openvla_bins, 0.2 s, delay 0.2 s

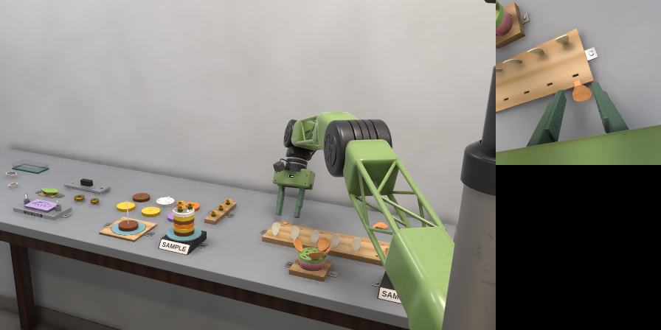R 115 148 1628, -18 97 -18, -89 -9 45, 46. Base. Camera 695, 2 -95 -32

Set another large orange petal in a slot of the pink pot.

128 128 129 129 125 130 113 128 128 128
